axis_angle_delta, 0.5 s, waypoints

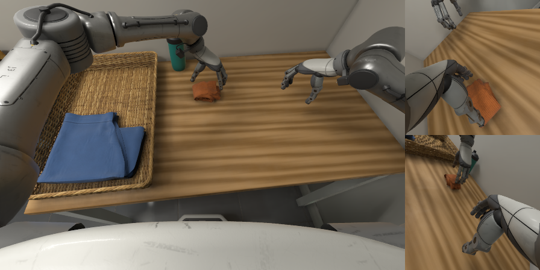R 567 -326 924, 0 0 -100, 81 58 0, 77, tips 11 4 134, 25 97 136, 6 98 135, -11 98 131. L 689 -19 858, 2 13 -99, 12 98 13, 104, tips 9 10 133, 25 -112 135, 7 -112 136, -12 -114 132. Base. Head 0 58. Camera 125 -2 1362, 53 0 -85, 0 -100 0

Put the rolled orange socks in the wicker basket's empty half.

right position: 0.0 0.0 0.0; gripper: 7.7; thumb: 0.0 0.1 0.0; index: 0.0 0.0 0.0; middle: 0.0 -0.1 0.0; ring: 0.0 0.0 0.0
left position: 0.4 1.2 -1.8; rotation: -0.91 0.03 0.42 6.8; gripper: 10.3; thumb: 0.0 0.0 0.1; index: 0.0 0.0 0.0; middle: 0.0 0.1 0.0
base: 0.0 0.0 0.0
head: 0.3 -0.6
